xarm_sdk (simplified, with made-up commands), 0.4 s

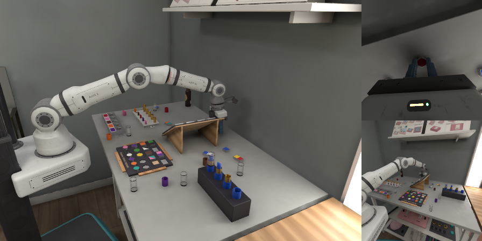R 733 -378 19, 12 -6 -99, -48 -88 0, 24. Base. Camera -196 -1058 567, 63 66 -40, 72 -69 1
arm.set_servo_cartesian([732.7, -377.5, 19.0, -179.8, -7.9, -28.7])
arm.set_gripper_position(186)
base.move(0.0, 0.0, 0.0)

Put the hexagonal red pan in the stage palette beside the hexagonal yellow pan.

arm.set_servo_cartesian([732.8, -377.5, 29.7, -179.8, -7.9, -28.7])
arm.set_gripper_position(149)
